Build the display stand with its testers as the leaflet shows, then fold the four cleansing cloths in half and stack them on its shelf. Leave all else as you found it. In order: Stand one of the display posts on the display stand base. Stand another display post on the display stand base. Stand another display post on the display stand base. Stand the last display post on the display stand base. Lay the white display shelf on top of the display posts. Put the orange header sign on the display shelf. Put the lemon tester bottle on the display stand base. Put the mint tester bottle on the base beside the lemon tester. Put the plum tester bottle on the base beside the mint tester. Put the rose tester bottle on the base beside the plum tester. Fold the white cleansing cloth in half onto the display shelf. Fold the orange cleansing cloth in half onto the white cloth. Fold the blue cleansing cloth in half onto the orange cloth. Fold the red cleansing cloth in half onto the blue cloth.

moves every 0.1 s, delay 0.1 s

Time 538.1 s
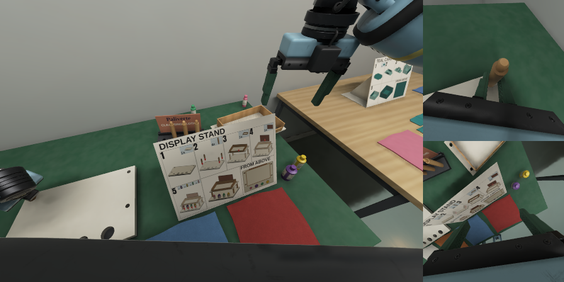C548 R547547323500600500600500498110e607526289 L330626299429570513519500598021e354547228

L500504498500504499500
L500504499
L499504499499499498500
L498504499499496499500
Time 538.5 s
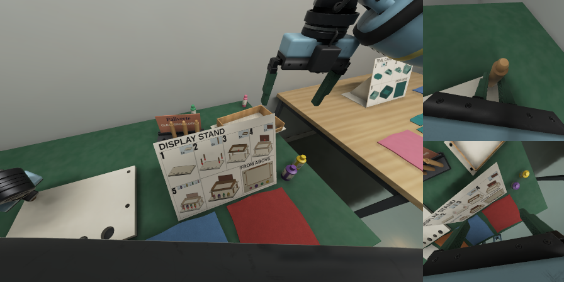C548 R547547323500600500600500498110e607526289 L330626299430570516522500598021e354546227

hold
L499504500499500499500
L499504501499503499500
L499504501500503499500
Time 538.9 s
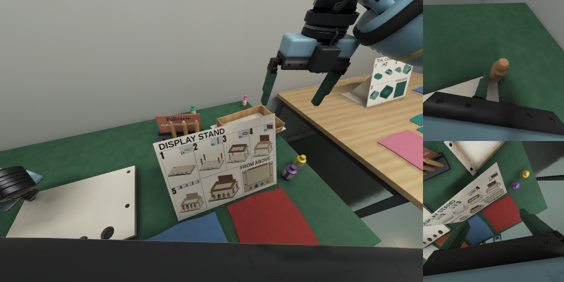C548 R547547323500600500600500498110e607526289 L329626299430570514519500598021e354547227

L499504501500501499500
L500504501500498500500
L501503501500497500500
L501504501500499499500
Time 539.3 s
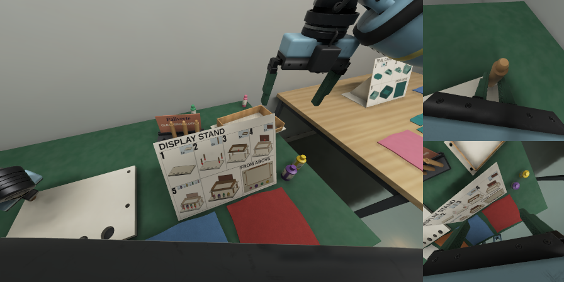C548 R547547323500600500600500498110e607526289 L329626299430570513519500598021e354547228

L502504501500503499500
L502503500500504499500
hold
L502504499499498498500
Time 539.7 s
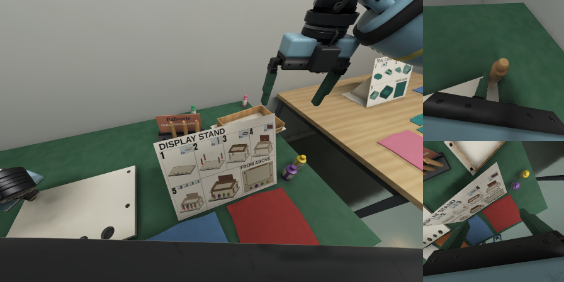C548 R547547323500600500600500498110e607526289 L330626299430570515521500598021e354546227

L502504498500496498500
L502504498500498499500
L501504498499502499500
L501504498499504498500
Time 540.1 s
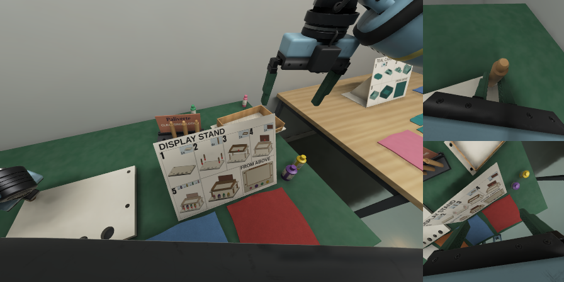C548 R547547323500600500600500498110e607526289 L330626299429569514519500598021e354547227

L500504497
L498504497499499499500
L498504498499496499500
L497503498
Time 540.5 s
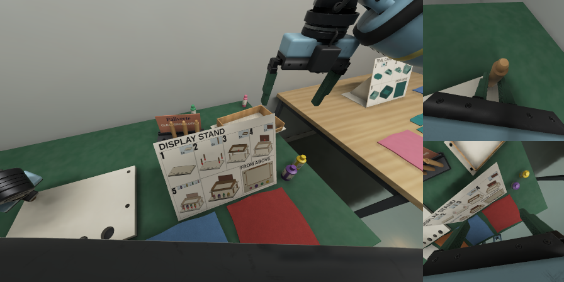C548 R547547323500600500600500498110e607526289 L330626299430570515520499598021e354546227

L497504498499500499500
L497504499499503500500
L497504500499503500500
L496503500499500500500
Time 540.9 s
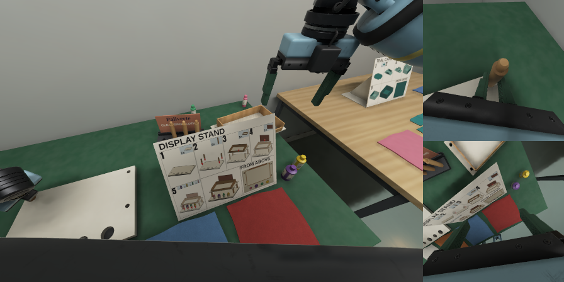C548 R547547323500600500600500498110e607526289 L329626299430570515521500598021e354546226

L496503500499497500500
L497504501
L497504502
L498504502500502500500
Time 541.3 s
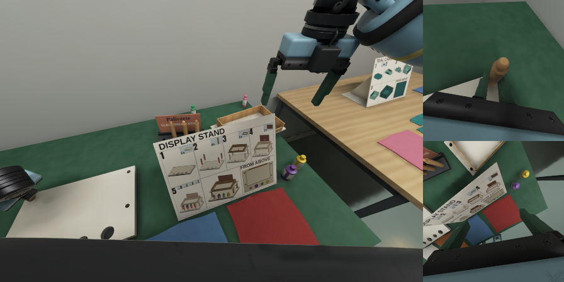C548 R547547323500600500600500498110e607526289 L329626299430570513519501598021e354547228

L500503502500504500500
L500504502500502500500
L501504502500498499500
L502503501501496499500
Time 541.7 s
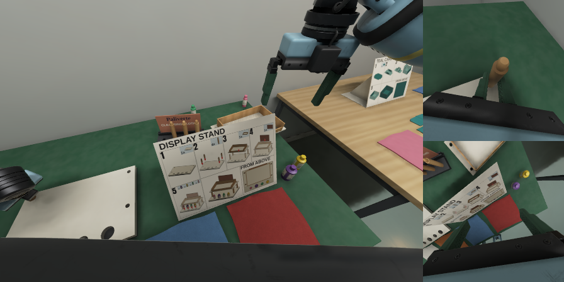C548 R547547323500600500600500498110e607526289 L329626300430570514521501598021e354547228

L503504501501499499500
L503504500500503499500
L504503500500505499500
L504503500500503498500
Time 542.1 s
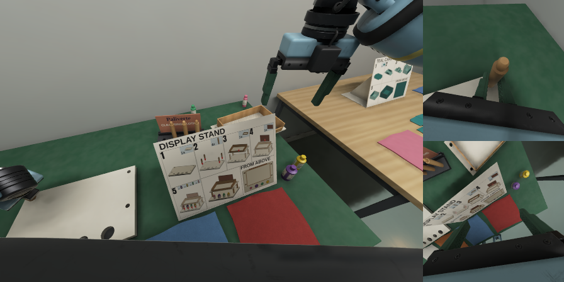C548 R547547323500600500600500498110e607526289 L329626299429569514520500598021e354547227

L502504500499499498500
L501504500499497498500
L501505500
hold
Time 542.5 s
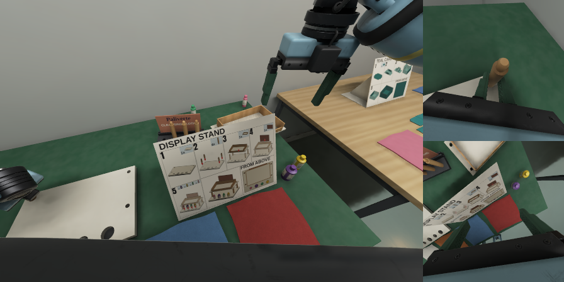C548 R547547323500600500600500498110e607526289 L330626299429570513519501598021e354547228

L501504500
hold
L500504499
hold
L501504500500502499500
